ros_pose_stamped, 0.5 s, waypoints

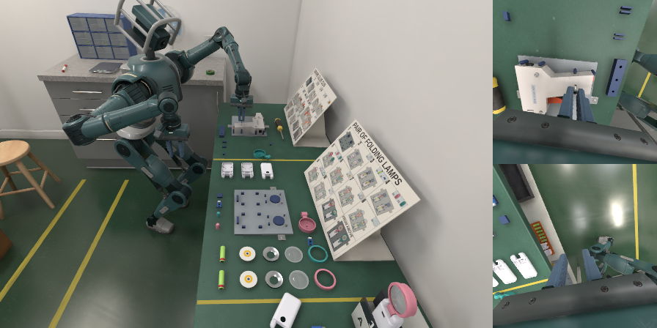R 330 -409 120, 0 1 -100, -98 -19 -1, 29. L 475 22 81, 0 0 -100, -99 -14 0, 8. Base. Camera 761 -1130 695, -17 78 -61, 97 24 4
right_pose: {position: {x: 0.3299, y: -0.4091, z: 0.1200}, orientation: {x: -0.772, y: 0.635, z: 0.003, w: 0.006}}
right_gripper: {position: 0.0290}
left_pose: {position: {x: 0.4751, y: 0.0217, z: 0.0810}, orientation: {x: -0.754, y: 0.657, z: 0.001, w: 0.002}}
left_gripper: {position: 0.0080}
base: {forward: 0.0000, left: 0.0000, turn_left: 0.000}

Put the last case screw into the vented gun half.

right_pose: {position: {x: 0.3299, y: -0.4092, z: 0.1199}, orientation: {x: -0.772, y: 0.635, z: 0.003, w: 0.006}}
left_pose: {position: {x: 0.4749, y: 0.0214, z: 0.0722}, orientation: {x: -0.754, y: 0.657, z: 0.001, w: 0.002}}
left_gripper: {position: 0.0052}
base: {forward: 0.0000, left: -0.0001, turn_left: 0.000}
